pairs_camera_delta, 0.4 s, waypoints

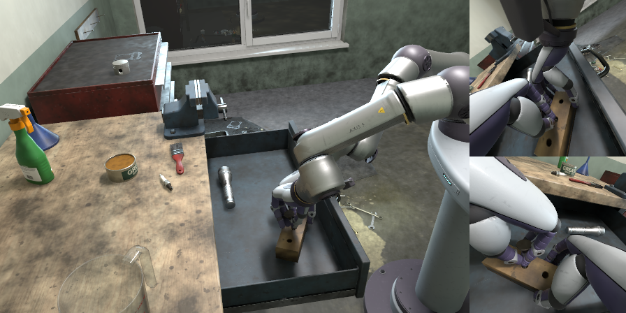R 164 166 1013, 10 97 23, -92 0 39, 53, tips 16 14 137, 25 82 138, 5 84 138, -15 84 134. L 148 166 950, 6 84 55, 44 47 -77, 0, tips 15 -45 136, 23 -55 138, 6 -60 138, -12 -57 134. Camera 738, -7 -83 -55

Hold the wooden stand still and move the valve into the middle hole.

R: position x=+1 y=+0 z=+1 rotation rx=-0.1 ry=+0.1 rz=-0.2 grip=-14 thumb thumb_x=+0 thumb_y=+12 thumb_z=-1 index index_x=+0 index_y=-6 index_z=-1 middle middle_x=+0 middle_y=-3 middle_z=-1 ring ring_x=+0 ring_y=-2 ring_z=+0 | L: position x=+0 y=+0 z=+0 grip=+29 thumb thumb_x=+1 thumb_y=+15 thumb_z=+1 index index_x=+2 index_y=-21 index_z=+0 middle middle_x=+0 middle_y=-15 middle_z=-1 ring ring_x=-2 ring_y=-17 ring_z=+0
